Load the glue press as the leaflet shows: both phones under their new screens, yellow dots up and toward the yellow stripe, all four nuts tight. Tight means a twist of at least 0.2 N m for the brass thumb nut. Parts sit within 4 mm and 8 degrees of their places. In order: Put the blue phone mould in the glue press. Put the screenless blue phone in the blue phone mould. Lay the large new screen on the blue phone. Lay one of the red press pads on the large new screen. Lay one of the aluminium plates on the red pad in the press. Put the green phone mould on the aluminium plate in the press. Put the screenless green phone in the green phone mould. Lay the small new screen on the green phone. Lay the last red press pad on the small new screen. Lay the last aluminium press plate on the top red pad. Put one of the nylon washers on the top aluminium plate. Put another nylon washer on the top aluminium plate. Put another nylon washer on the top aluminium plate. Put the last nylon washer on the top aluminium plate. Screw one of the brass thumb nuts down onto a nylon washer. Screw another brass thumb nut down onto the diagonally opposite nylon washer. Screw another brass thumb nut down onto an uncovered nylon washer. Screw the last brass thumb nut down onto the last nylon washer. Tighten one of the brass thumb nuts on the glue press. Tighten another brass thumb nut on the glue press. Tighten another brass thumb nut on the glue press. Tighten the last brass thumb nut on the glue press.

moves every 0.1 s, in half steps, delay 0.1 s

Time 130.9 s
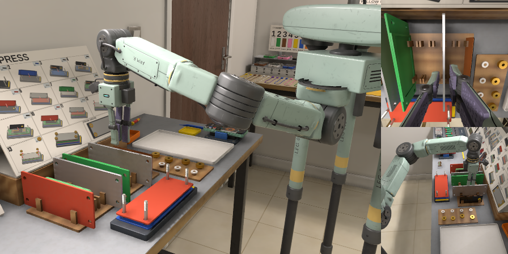C518 R454581479500600501546499589018e522541424

R498538499
R498534499
R501526498
R500512500499500502500
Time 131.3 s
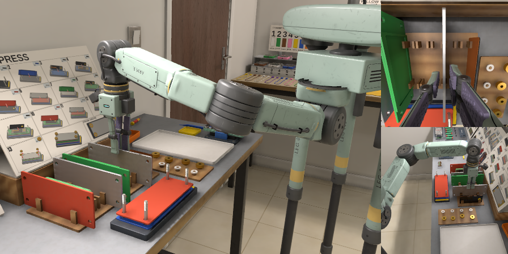C518 R454588479500600501546499589018e522544423

hold
hold
R500500500500500500482
hold
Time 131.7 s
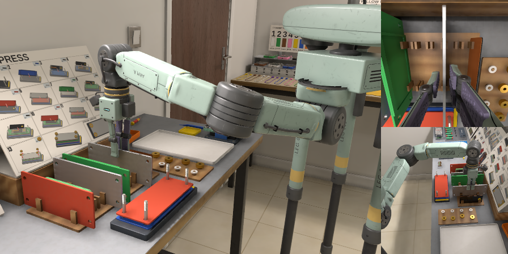C518 R453590479500600500546500589018e522545422

hold
hold
hold
hold
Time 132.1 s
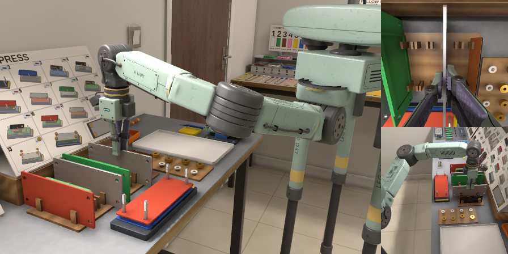C518 R453590479500600500546500589005e522545422

hold
hold
R500490500
R500478500
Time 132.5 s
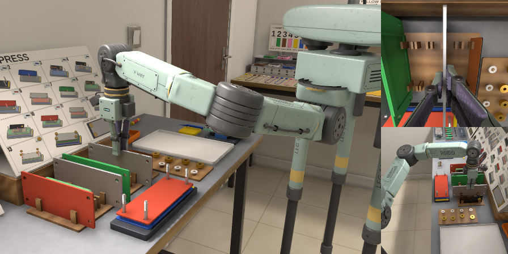C518 R453590479500600500546500589005e522545422

R500462500
R503454499
R510444495503500505500
R523438489506500513500
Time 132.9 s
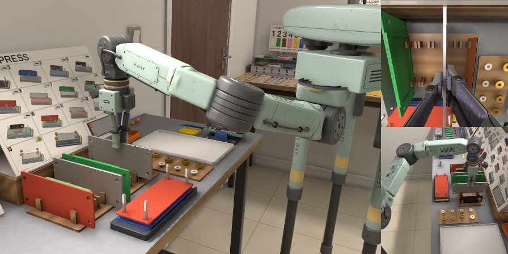C518 R454585479500600500546500589005e523541423

R544430477513500523500e564492441
R562426466518500534500
R568432462524496536500
R564442460530492531500
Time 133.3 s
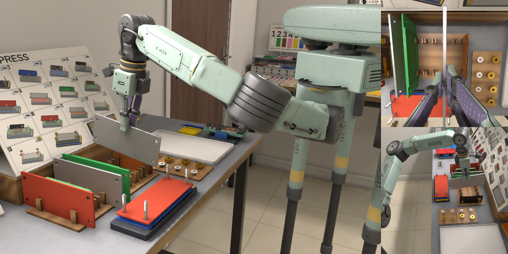C518 R462570475483598508546500589005e536539412

R551464460538484519500
R541484459545476511500
R537496460549474506500
R537498460549472506500
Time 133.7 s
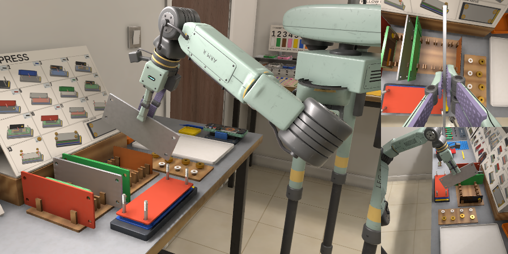C518 R473561466464589529536484592005e557550398

R534504461549472506500
R532510460551472507500
R530520462549472506500e580620495
R532526460549472506500e579624510
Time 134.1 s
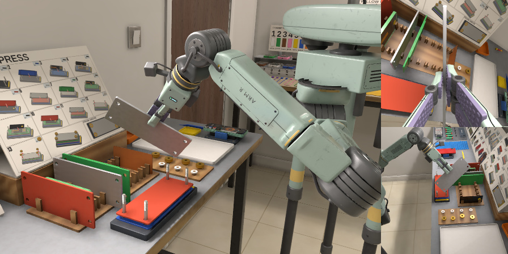C518 R481562458452572550519453586005e575570392

R532528462549474506500e583624522
R530526462549474506500
R528530461549472506500
R524534462549474506500
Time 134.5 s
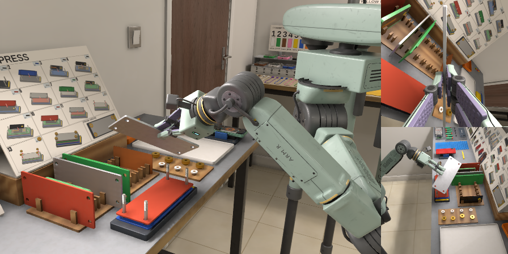C518 R487568450438549561506426566005e592596396

R524540460549472506500
R522542461549472506500
R516544465545474505500
R509548473540478505500
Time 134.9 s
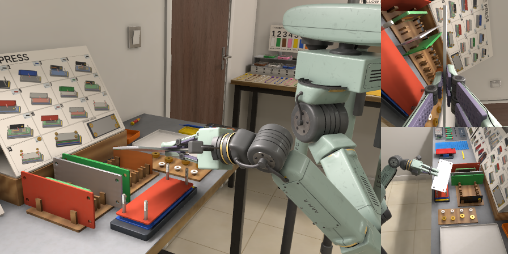C518 R492576441423524559499407537005e606622412

R502556482539478505500
R498558489535480503500
R496548492527486503500
R497534495518490502500
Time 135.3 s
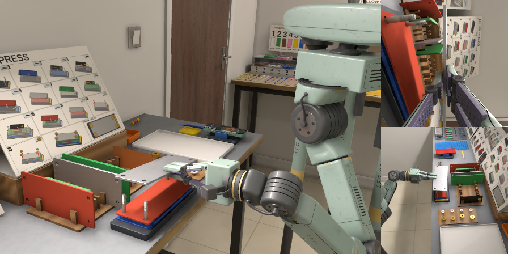C518 R493587437414505550499400509005e609642436

R499516497
R499506502503498499500
hold
R500498500501500503500
